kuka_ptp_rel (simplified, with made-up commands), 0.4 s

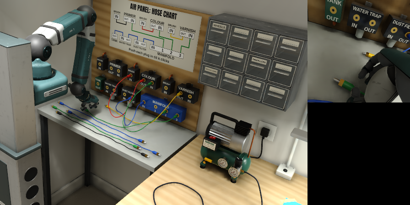R joints -10 69 126 -58 35, 461 104 19, 11 37 -92, 96 -29 0, 12, tips 17 28 106, 17 66 108, 6 44 74. Torso joints 770. Camera -746 -1068 897, 77 47 -43, 56 -82 10

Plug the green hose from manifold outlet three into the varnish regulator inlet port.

PTP_REL {A1 1.54, A2 -1.67, A3 2.06, A4 -0.40, A5 0.22}
GRIP(11.4)
